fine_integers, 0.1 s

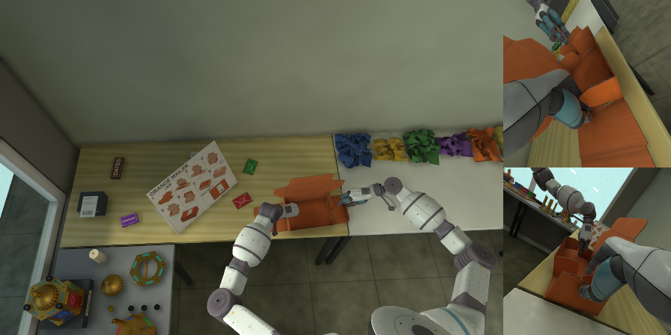R 723 -177 888, 7 44 -90, 17 88 44, 17, tips 21 31 153, 23 83 155, 9 54 93. L 761 111 825, 32 4 -95, -9 100 1, 0, tips 19 -48 152, 25 -64 155, 9 -56 77. Base. Camera 130 401 2578, 47 -8 -88, -20 -98 -1
72270,-17681,88772,2899,30178,7034,1702,2104,3111,15332,2311,8305,15508,876,5400,9295,76109,11126,82499,-1319,28060,309,0,1853,-4759,15233,2515,-6350,15479,870,-5635,7722,0,0,0

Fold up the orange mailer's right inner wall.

72549,-15439,87997,2916,30349,6617,1484,2121,3373,15292,2332,8307,15501,875,5404,9309,76125,11172,81019,-1259,28231,364,0,2460,-7605,14038,3105,-3423,14087,865,-5550,7827,-3,3,3
